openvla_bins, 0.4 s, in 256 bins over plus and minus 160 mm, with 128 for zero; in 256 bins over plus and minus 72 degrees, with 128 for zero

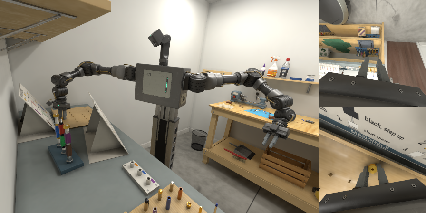R -748 87 1109, -9 96 28, -98 -14 15, 23. L 597 211 798, -61 77 -18, 52 22 -83, 22. Base. Camera 1341, 9 -96 -28

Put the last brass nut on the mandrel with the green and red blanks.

138 114 101 126 124 126 39 128 128 128 128 128 128 52 128 128 128
